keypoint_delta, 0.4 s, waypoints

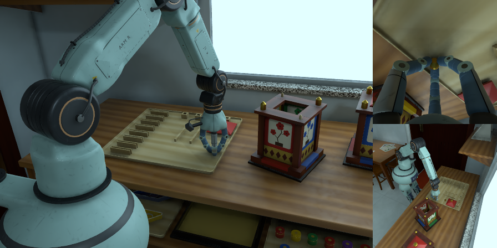R 56 637 1067, 0 100 1, 3 -1 100, 12, tips 0 -15 146, 12 6 146, -11 6 146. Base. Camera 660, -3 45 89, 100 6 0

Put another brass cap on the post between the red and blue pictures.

R500475500500500512500500488t500507497i490495495m509495495
